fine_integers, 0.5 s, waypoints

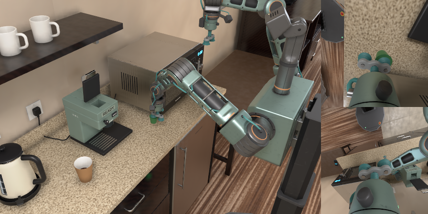R 388 -15 553, 0 0 -100, 0 100 0, 40. L 605 57 100, 3 0 -100, 100 1 3, 0. Camera -138 1138 1073, 46 -69 -57, -83 -56 1
38760,-1492,55266,5,-31403,-17,4000,60465,5721,10039,21942,22156,392,0

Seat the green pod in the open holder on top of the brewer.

38771,-1444,55262,3,-31405,-13,4000,61873,19067,25695,21763,21948,850,0
